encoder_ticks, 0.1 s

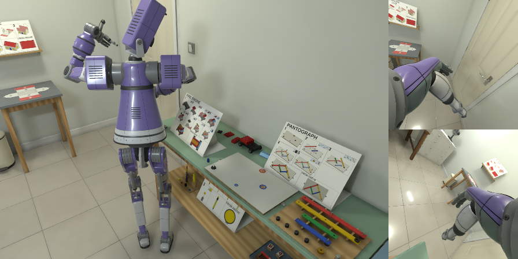R joints 83 21 -112 89 -148 20 -151, 449 81 105, 27 9 -96, 24 96 16, 78, tips 15 0 125, 24 93 126, 6 93 125, -10 40 66. L joints 79 47 -20 110 57 -95 89, 531 226 581, 41 -64 -65, -81 -58 6, 96, tips 15 12 123, 21 -106 124, 4 -106 125, -13 -107 122. Torso joints 519. Base. Camera -1426 -245 981, 87 -4 -48, -5 -100 -1
2993,2285,774,3066,364,2271,327,78,15,0,125,24,93,126,6,93,125,-10,40,66,2949,2587,1815,3298,2696,970,3060,96,15,12,123,21,-106,124,4,-106,125,-13,-107,122,519,0,0,2048

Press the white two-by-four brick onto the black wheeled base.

2993,2284,774,3065,364,2272,327,78,15,1,125,24,94,126,6,93,125,-10,40,66,2947,2589,1816,3299,2696,971,3061,96,15,12,123,21,-106,124,4,-106,125,-13,-107,122,519,-12,9,1969
